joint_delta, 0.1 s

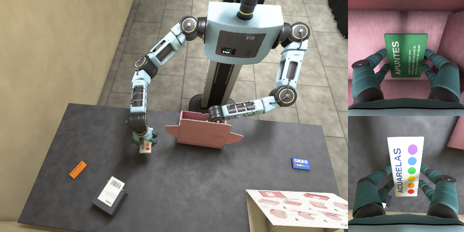R joints 54 47 -42 71 61 -99 -85, 550 -389 891, 0 0 -100, -12 99 0, 50, tips 18 -33 130, 19 33 131, -19 34 131, -19 -33 131. L joints 61 2 -90 76 62 -82 -15, 411 -67 770, 0 0 -100, 1 100 0, 72, tips 19 44 131, 19 -44 131, -19 -44 131, -19 44 131. Torso joints 691. Base. Camera 875 -178 1807, -46 -9 -88, -14 99 -3

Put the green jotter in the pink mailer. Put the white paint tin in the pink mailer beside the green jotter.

R425600539582548513498485t500508499i500488498m500489498r500511498 L507504506512505490503508t500505500i500495500m500495500r500505500 B500500500
